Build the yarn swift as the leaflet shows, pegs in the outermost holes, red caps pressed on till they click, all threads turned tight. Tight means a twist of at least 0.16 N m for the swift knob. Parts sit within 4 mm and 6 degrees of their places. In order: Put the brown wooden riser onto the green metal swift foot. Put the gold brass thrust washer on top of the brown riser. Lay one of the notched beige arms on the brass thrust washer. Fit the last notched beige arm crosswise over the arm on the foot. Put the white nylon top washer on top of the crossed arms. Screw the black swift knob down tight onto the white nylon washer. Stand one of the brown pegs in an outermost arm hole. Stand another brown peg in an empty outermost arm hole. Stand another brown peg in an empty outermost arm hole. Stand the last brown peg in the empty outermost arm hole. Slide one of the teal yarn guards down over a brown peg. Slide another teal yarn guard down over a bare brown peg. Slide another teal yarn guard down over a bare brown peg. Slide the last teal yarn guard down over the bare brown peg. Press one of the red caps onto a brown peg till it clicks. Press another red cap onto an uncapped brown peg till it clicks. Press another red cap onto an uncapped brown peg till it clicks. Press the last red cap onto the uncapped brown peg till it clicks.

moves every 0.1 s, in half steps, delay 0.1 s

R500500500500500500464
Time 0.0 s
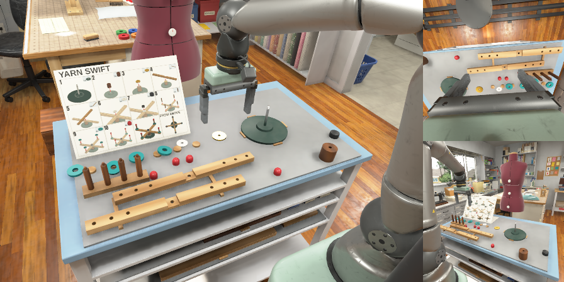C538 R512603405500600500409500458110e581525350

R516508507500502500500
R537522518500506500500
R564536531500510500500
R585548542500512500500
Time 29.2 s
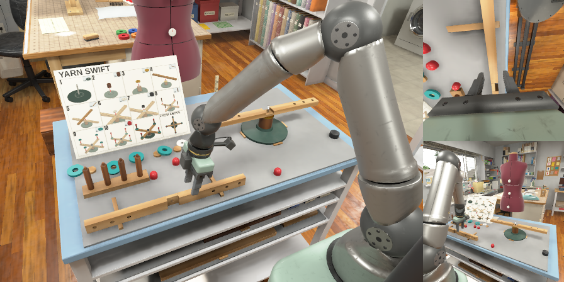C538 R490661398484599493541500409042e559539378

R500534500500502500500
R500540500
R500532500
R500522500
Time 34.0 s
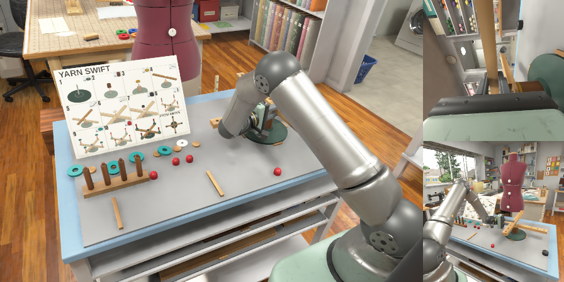C538 R568642481583501556499600499020e537569397

R500502500502500499500
R498512501502502499500
R498520501502502499500
R498522501
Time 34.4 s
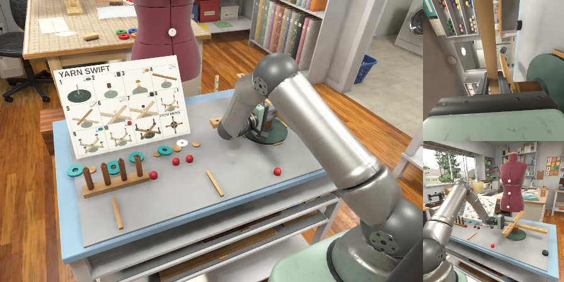C538 R568644481583500556500600500020e536570397

R500522500
R500524500
R500522500
R500522500
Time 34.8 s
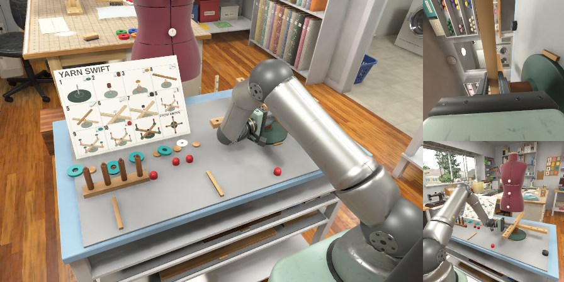C538 R568649481583500556500600500020e535574399

R500522500
R500518500
R500514500
hold
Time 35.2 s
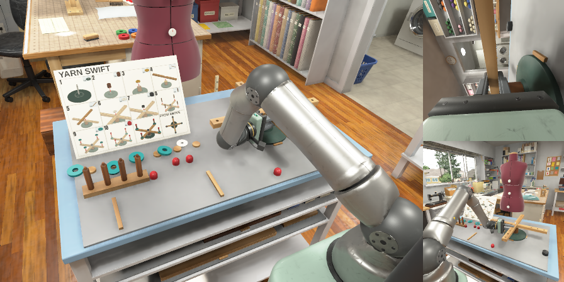C538 R568654481583500556500600500020e533579401

hold
R500502500500500500516
hold
R499500498
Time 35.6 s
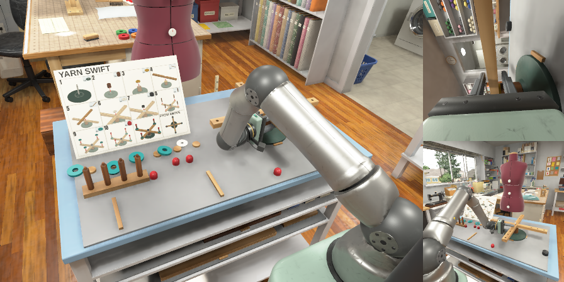C538 R568654481583500556500600501036e533579401

R482498488
R459498473
R456486470500504506500
R472466477501510514500e514462486
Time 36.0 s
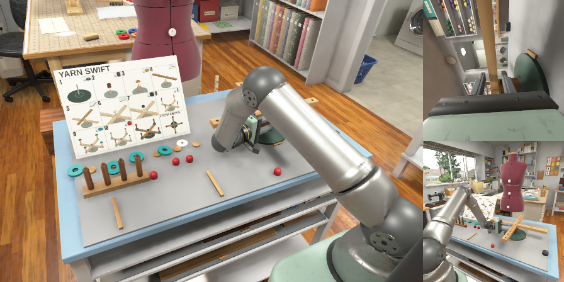C538 R562654477583500556499600501036e531578399

R482442486501516525500
R483424489504524537500
R466424490504530548500
R442434490504534554500
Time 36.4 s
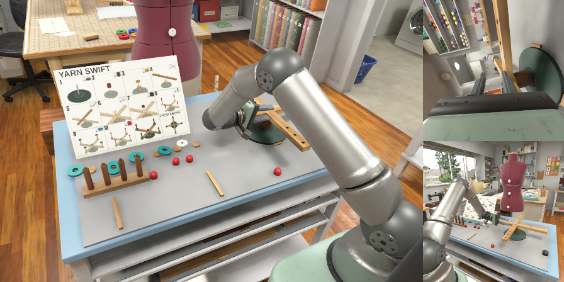C538 R557640474588520543476597505036e537566395

R427460490503532551500
R424490491503526540526
R420510493502522533500
R415518492502520532500
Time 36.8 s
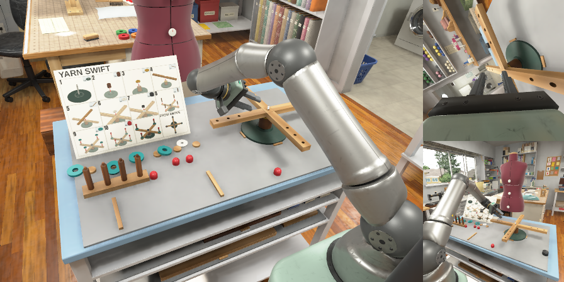C538 R541633472583550524446583516053e542561394

R404522490503522535500
R384528490503526542500
R380528489504526543500
R385526491503526542500
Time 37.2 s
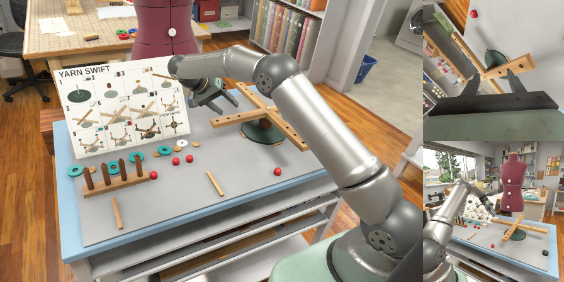C538 R517638470568572512428563529062e537570398

R403522493503522535500
R422522494503518529500
R422536494503522535500
R412560494503528546500
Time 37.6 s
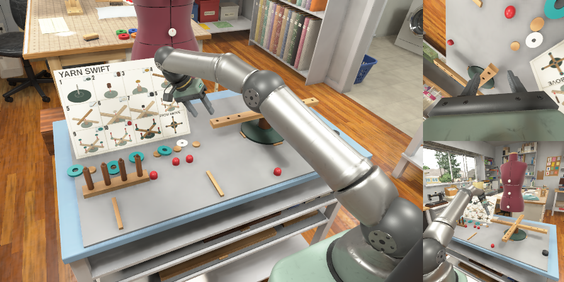C538 R496644468548588504420542543062e532582402

R419588497503532552500
R437604497504532554500e538476521
R461596498505528545500e543470522
R480574499504520533500
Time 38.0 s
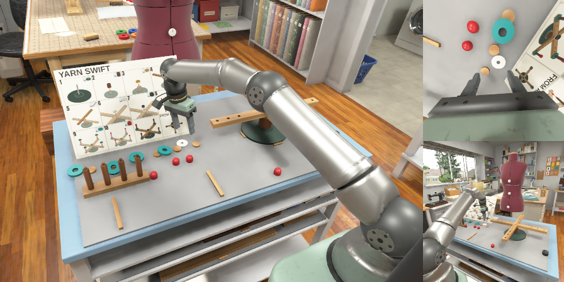C538 R480663467512599499423511563062e535584406

R493544498501510519500
R500518500501504508500
hold
hold
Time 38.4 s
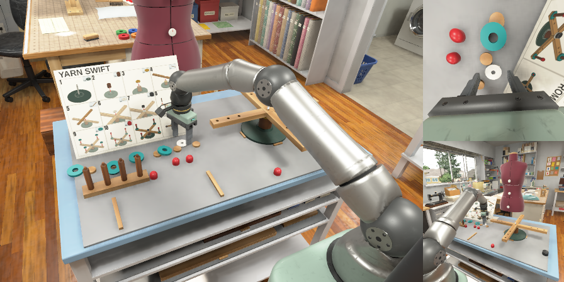C538 R479671467500600500427500568062e540582408

hold
hold
R500514500
R502526499500498500500
R500524500
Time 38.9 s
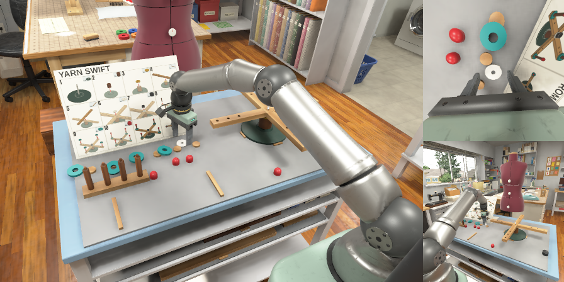C538 R479672467500600500427500568062e540582408

R500516500500500500460
R500510500500500500460
R502502499500500500460
R502500499500500500461
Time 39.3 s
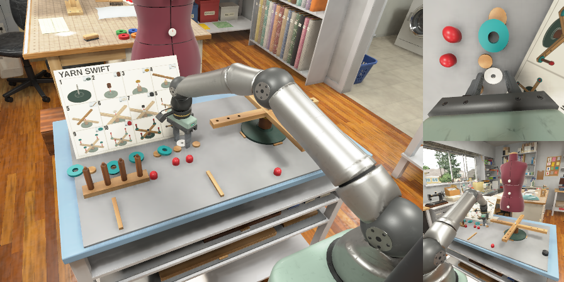C538 R479676467500600500427500568039e539584409

R500496500
R500478500
R500454500
R507432502
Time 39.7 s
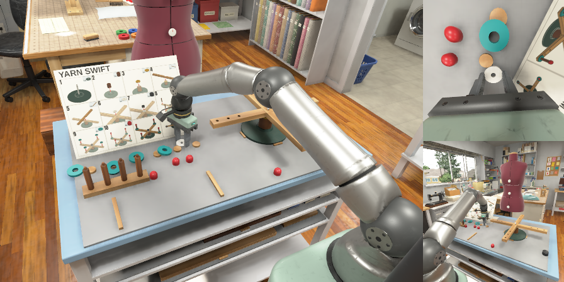C538 R479674467500600500427500568038e540582408

R517416506
R544410515
R570412524
R593428530
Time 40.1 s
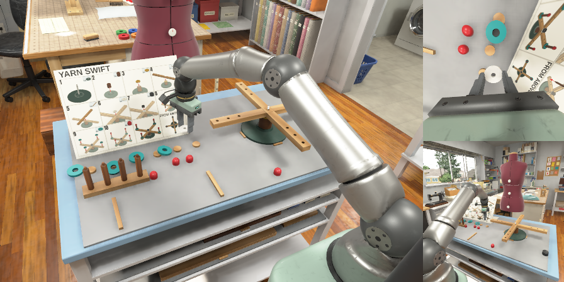C538 R484657468500600500427500568038e545573406

R606450534
R614468539499500498500
R619480539
R619488539e568476510
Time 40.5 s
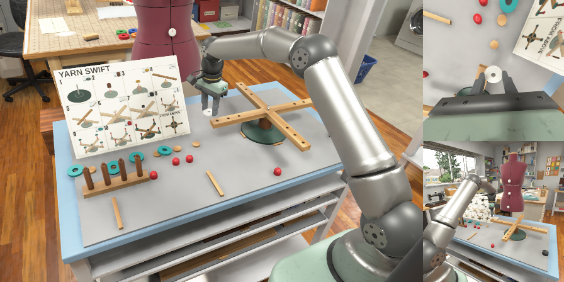C538 R507644476500600500427500568038e558561406

R618492538
R619494539
R619494539
R619500539
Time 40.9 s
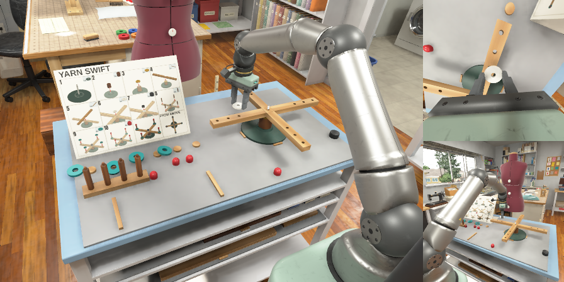C538 R533642485500600500427500568038e573557408

R611504536
R586510528
R557514520
R528510511
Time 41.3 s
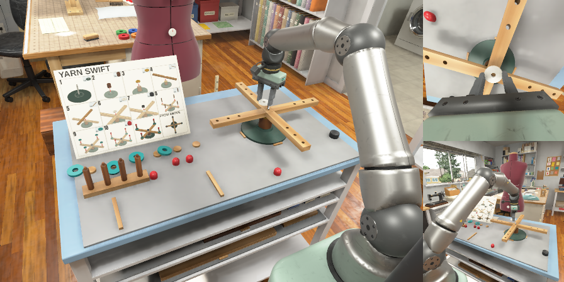C538 R557643492500600500427500568038e583557410

hold
hold
R500500500
hold
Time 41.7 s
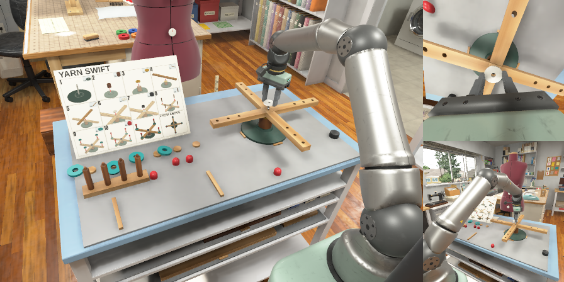C538 R561644494501600500427500568038e584558411

R500502500
R501508504499500503500
R503514503
R503518501
R500520500
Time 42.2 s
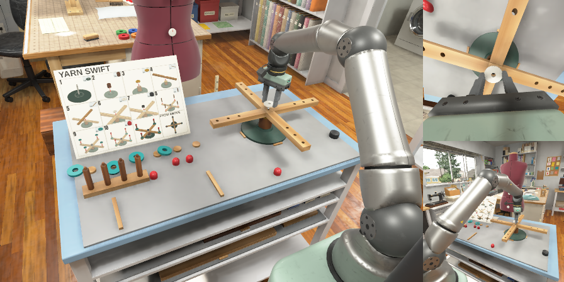C538 R561646494499600499427500568038e585559412

R498520501
R500518500
R500514500
R500510500
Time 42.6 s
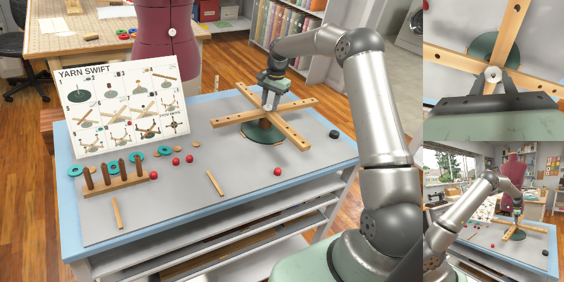C538 R561650494499600499427500568038e585560413

hold
hold
hold
R500502500500500500520
hold
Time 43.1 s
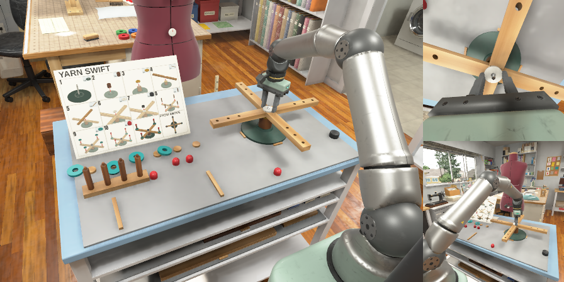C538 R561651494499600499427500568038e585560413

hold
hold
R500488500500496500500
R500466500500492500500
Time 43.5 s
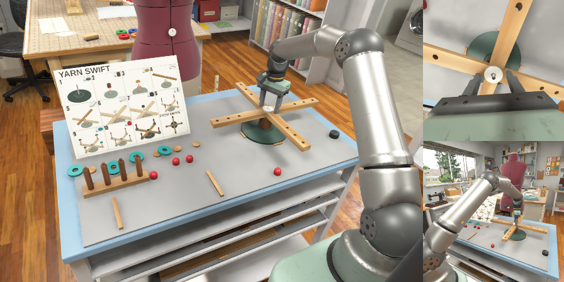C538 R561651494499600499427500568058e585560413

R506452500500480500500
R519454499500462500500
R540470497500448500500e539488491
R564494494500440500500
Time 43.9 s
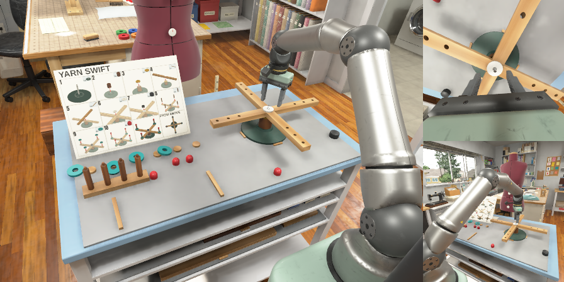C538 R563643494500600500416500554058e587557411

R574512492500442500500
R566520493500450500500
R568526493500454500500
R579534493500450500500
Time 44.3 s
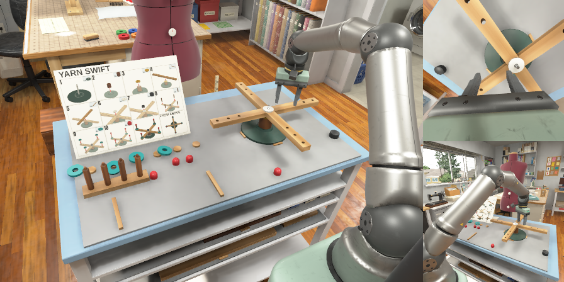C538 R577644492500600500401500514058e598556410

R591538490500442500500
R599542489500436500500
R603544490500432500497
R606546491500432500500
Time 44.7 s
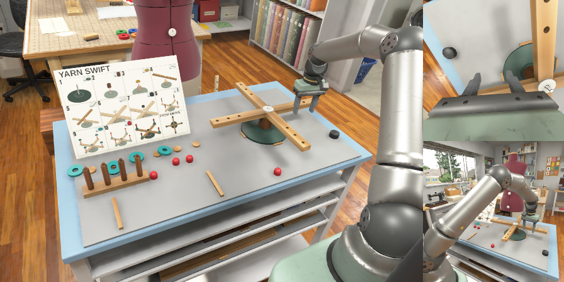C538 R600653490500600500406500465057e614558409

R606544491500432500500
R603544490500434500500e575530494
R591538490500442500500
R571530494500454500500
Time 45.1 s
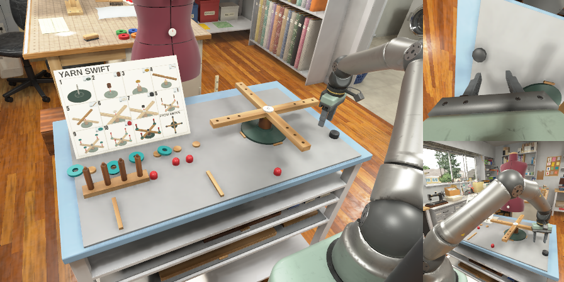C538 R623663488500600499436499424055e629564408

R542518497502470499500
R516508498
hold
R500500500
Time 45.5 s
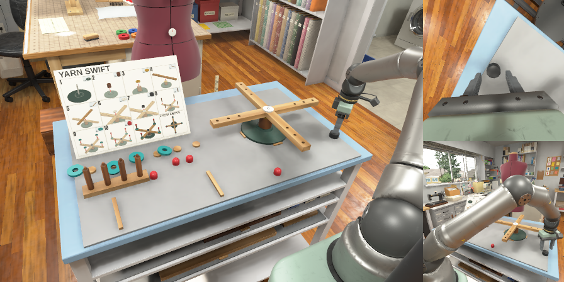C538 R631667487500600500451500413055e633566407

hold
R500510500
R500528500
R500536500
